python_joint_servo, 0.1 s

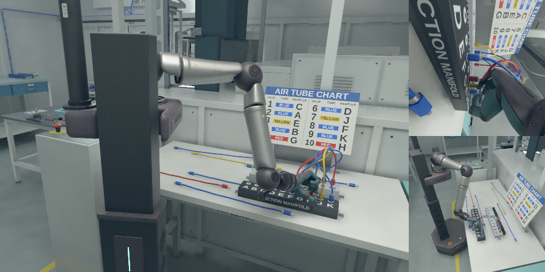R joints 68 95 -29 84 -12 -76 -28, 126 -596 62, -12 -83 -54, 93 -28 22, 11, tips 18 28 106, 17 65 108, 7 43 74, -10 40 67, -21 39 59. Torso joints 881. Base. Camera -822 -265 554, 95 8 -29, 9 -100 2
arm.servo_j([1.183, 1.654, -0.507, 1.465, -0.212, -1.335, -0.494])
arm.gripper.move(0.011)
arm.move_thumb(0.018, 0.028, 0.106)
arm.move_index(0.017, 0.065, 0.108)
arm.move_middle(0.007, 0.043, 0.074)
arm.move_ring(-0.010, 0.040, 0.067)
arm.move_little(-0.021, 0.039, 0.059)
torso.move(0.881)
base.move(0.000, 0.000, 0.000)

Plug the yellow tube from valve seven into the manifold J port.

arm.servo_j([1.243, 1.673, -0.570, 1.476, -0.300, -1.431, -0.456])
arm.gripper.move(0.010)
arm.move_thumb(0.018, 0.029, 0.106)
arm.move_index(0.017, 0.064, 0.108)
arm.move_ring(-0.010, 0.040, 0.066)
